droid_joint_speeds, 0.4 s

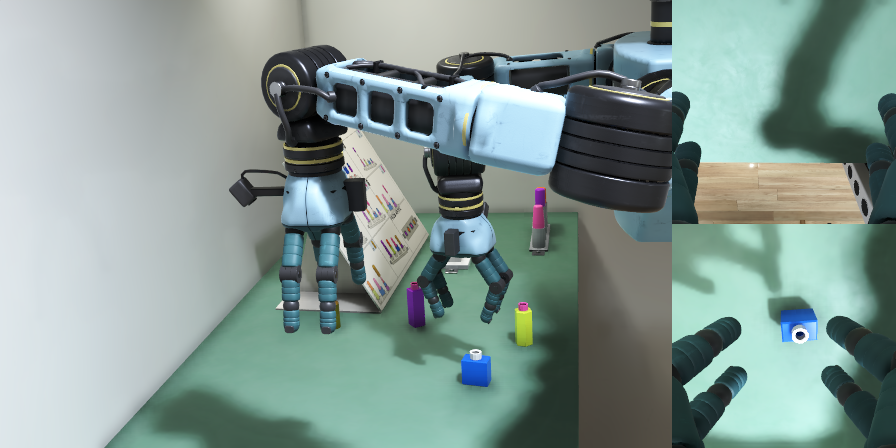R joints 90 3 -97 103 88 -84 -68, 323 78 109, -1 -1 -100, -98 21 0, 52, tips 19 -34 131, 19 34 131, -19 34 131, -19 -34 131. L joints 136 77 -124 105 102 -98 116, 425 395 249, 0 0 -100, 0 -100 0, 112, tips 19 66 131, 19 -66 131, -19 -66 131, -19 66 131. Torso joints 644. Base. Camera 170 1223 582, 27 -92 -29, -96 -25 -8

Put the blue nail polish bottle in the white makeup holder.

[-0.12, -0.18, -0.10, -0.21, -0.10, 0.08, -0.11, 0.53, 0.000, 0.000, 0.000, 0.000, 0.000, 0.000, 0.000, 0.000, 0.000, 0.000, 0.000, 0.000, 0.00, 0.00, 0.00, 0.00, 0.00, 0.00, 0.00, 0.00, 0.000, 0.000, 0.000, 0.000, 0.000, 0.000, 0.000, 0.000, 0.000, 0.000, 0.000, 0.000, 0.000, 0.000, 0.000, 0.000]
